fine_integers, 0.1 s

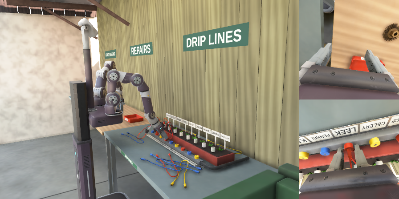R 418 -283 60, 53 -1 -85, 4 100 1, 32. L 323 433 156, 0 0 -100, 0 100 0, 94. Base. Camera -421 -1693 636, 45 88 -17, 89 -46 -4
41777,-28331,5989,504,25810,29,3213,32276,43307,15553,-1,-31394,22,9400,0,0,0

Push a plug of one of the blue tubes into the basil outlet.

41427,-28204,7511,811,26072,-204,3213,32312,43283,15533,0,-31387,32,9400,-8,-5,-2
